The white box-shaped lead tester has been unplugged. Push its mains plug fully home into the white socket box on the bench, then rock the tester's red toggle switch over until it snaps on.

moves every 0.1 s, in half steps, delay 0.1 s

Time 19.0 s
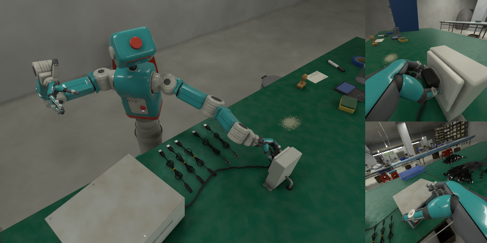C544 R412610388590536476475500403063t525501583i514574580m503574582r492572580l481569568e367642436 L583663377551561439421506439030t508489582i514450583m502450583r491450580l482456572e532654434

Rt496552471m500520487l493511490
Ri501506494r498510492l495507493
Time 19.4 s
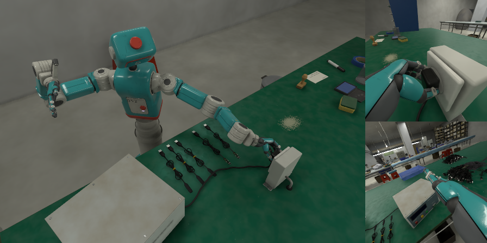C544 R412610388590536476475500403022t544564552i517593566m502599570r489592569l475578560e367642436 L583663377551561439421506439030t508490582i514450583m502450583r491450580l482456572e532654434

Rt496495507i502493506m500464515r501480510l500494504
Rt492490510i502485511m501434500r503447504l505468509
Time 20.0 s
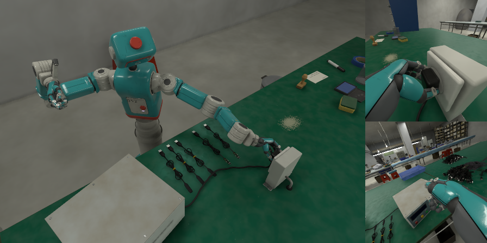C544 R412610388590536476475500403000t523554562i519574579m503527548r494524548l485525548e367642436 L583663377551561439421505439030t508490582i514450583m502450583r491450580l482456572e532654434

Rt499498501m500500497r500500496
R505504499r500501497l500500497 L506504494t505466487i499519495m501511497r501505499
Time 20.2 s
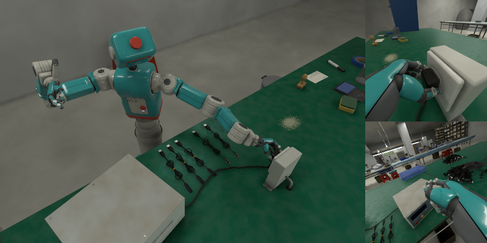C544 R412610388590536476475500403000t522553562i519573580m503527544r494524542l485525539e367642436 L583663377551561439421506439030t508490582i514450583m502450583r491450580l482456572e532654434

R513518494505502496500t500499501r500501497 L503504499t501489498i500506499m500503499r500501500
R522538487511506493500 L500502504t500501500i500499500m500499500r500499500l500499500
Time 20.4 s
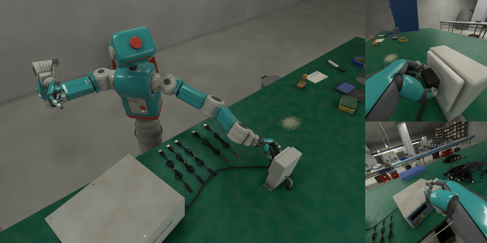C544 R413610388590536476475500403000t521552562i519573580m503527543r494524541l486524537e367642436 L583663377551561439421506439030t507490582i514450583m502450583r491450580l482456572e532655434

R532558482518508490500 L500502504t500503500i501497500m500497500r500497500l500496500
R539574481521510489500 L495498509500502500500t500506499i501495500m500495500r500495500l500493500
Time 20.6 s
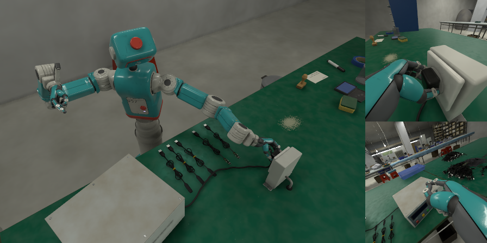C544 R415614386591535476473505404000t521552563i519572580m503527542r494525539l485525536e367644436 L583663377551560439421506439033t508491582i513448583m502448583r491449580l482456572e533654436

R544584485523510488500 L482482531502504501500t501517498i501484499m500482499r500483500l498482498
R544586489523510488500 L466466552503510502500t502518499i500483499m501483500r500483500l499481497
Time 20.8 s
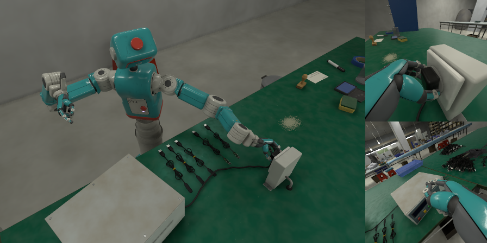C544 R419622383591533475470513406000t521552563i519572580m503527542r494525539l485525536e367647435 L583664377551561439421506439037t508493582i514446583m502446583r491446580l481452572e533654437

R544586496522510487500 L459452553508518502500t502511500i500489499m501489500r501488499l500485496
R545588499522510487500 L463448543511522504500l502494497
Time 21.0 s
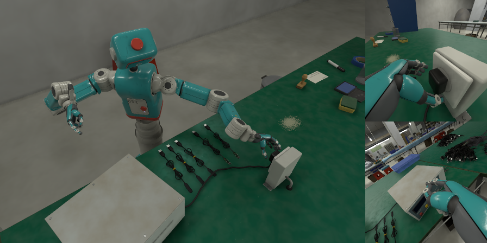C544 R425633381592531475467525409000t521552563i519572580m503527542r494525539l485525536e369654434 L579659383548562438418506443064t509508581i514431582m502431583r491431581l480436570e538642448

R545590503521510489500 L471456536510520506500l501497498
R543590510521510489500 L481468528508514507500t500499500
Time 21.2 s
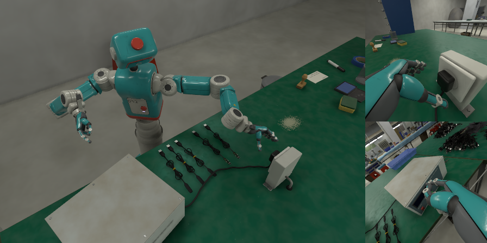C544 R429640381592529474465532412000t521552563i519572580m503527542r494525539l485525536e370656434 L576655386543565437414507449064t510509581i514430582m503430583r491430580l481433568e538636451

R544586517521510489500 L490482517504508505500
R544584517518508490500
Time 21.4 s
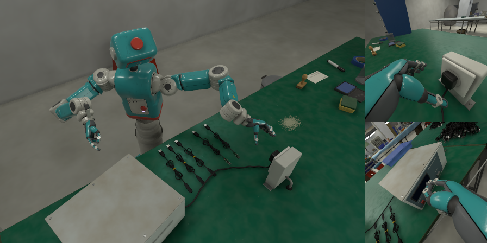C544 R434650382592527473463539416000t521552563i519572580m503527542r494525539l485525536e372661434 L574652389538568437412506454064t510508581i514430582m503430583r492429580l481432567e537630455

R540580510514506492500
R537574501509504496500
